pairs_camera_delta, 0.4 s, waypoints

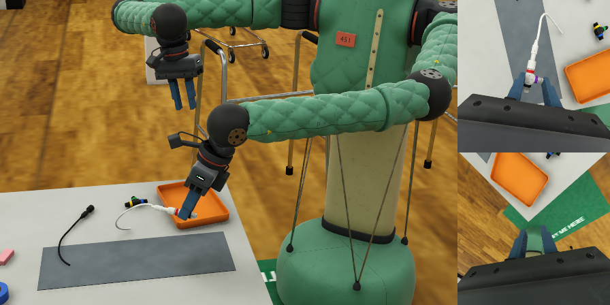R -108 -121 1571, 16 92 35, -92 1 39, 28. L -86 118 1302, -42 82 40, 24 -33 92, 35. Camera 785, 1 -90 -43

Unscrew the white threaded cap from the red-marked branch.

R: position x=+15 y=+22 z=-104 rotation rx=-5.4 ry=-0.9 rz=-11.2 | L: position x=+50 y=-46 z=+13 rotation rx=-13.4 ry=+4.4 rz=+28.3 grip=-35
